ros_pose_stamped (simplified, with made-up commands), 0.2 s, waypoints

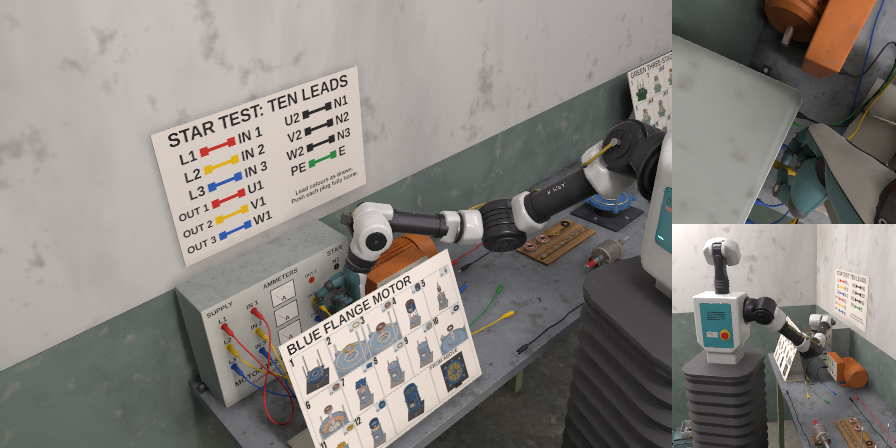R 597 -393 148, 89 4 -45, -44 -15 -88, 0, tips 18 36 107, 19 55 109, 7 45 63, -10 43 55, -22 42 50. Base. Camera 781 649 1004, -19 -83 -52, -96 28 -9
pose: {position: {x: 0.5969, y: -0.3930, z: 0.1484}, orientation: {x: -0.654, y: 0.547, z: -0.386, w: 0.352}}
gripper: {position: 0.0000}
thumb: {thumb_x: 0.0181, thumb_y: 0.0357, thumb_z: 0.1067}
index: {index_x: 0.0195, index_y: 0.0546, index_z: 0.1086}
middle: {middle_x: 0.0068, middle_y: 0.0453, middle_z: 0.0628}
ring: {ring_x: -0.0099, ring_y: 0.0433, ring_z: 0.0553}
little: {little_x: -0.0218, little_y: 0.0417, little_z: 0.0505}
base: {forward: 0.0000, left: 0.0000, turn_left: 0.000}

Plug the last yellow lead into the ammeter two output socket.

pose: {position: {x: 0.5958, y: -0.3981, z: 0.1498}, orientation: {x: -0.654, y: 0.550, z: -0.382, w: 0.351}}
gripper: {position: 0.0010}
thumb: {thumb_x: 0.0196, thumb_y: 0.0478, thumb_z: 0.0997}
index: {index_x: 0.0215, index_y: 0.0427, index_z: 0.1006}
middle: {middle_x: 0.0068, middle_y: 0.0453, middle_z: 0.0629}
ring: {ring_x: -0.0103, ring_y: 0.0427, ring_z: 0.0555}
little: {little_x: -0.0214, little_y: 0.0421, little_z: 0.0502}
base: {forward: 0.0000, left: 0.0001, turn_left: 0.000}
